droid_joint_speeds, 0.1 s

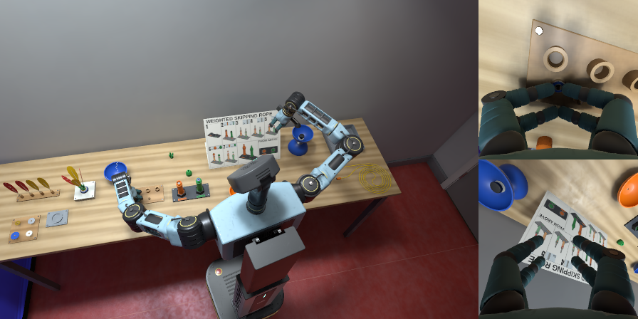R joints 99 75 -86 105 -87 86 97, 492 -345 322, 24 10 -97, -39 92 0, 42, tips 19 -29 131, 19 29 131, -19 29 131, -19 -29 131. L joints 56 45 -73 43 -100 71 -90, 515 455 4, -7 0 -100, 5 -100 0, 8, tips 19 12 108, 19 -12 108, -19 -6 108, -19 6 108. Torso joints 768. Base. Camera -336 275 1541, 49 -25 -84, -39 -92 4

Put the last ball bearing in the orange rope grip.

[0.00, 0.00, 0.00, 0.00, 0.00, 0.00, 0.00, 0.63, 0.000, 0.000, 0.000, 0.000, 0.000, 0.000, 0.000, 0.000, 0.000, 0.000, 0.000, 0.000, 0.00, 0.01, 0.00, 0.01, 0.00, 0.00, 0.01, 0.96, 0.000, 0.000, 0.000, 0.000, 0.000, 0.000, 0.000, 0.000, 0.000, 0.000, 0.000, 0.000, 0.000, 0.000, 0.000, 0.00]
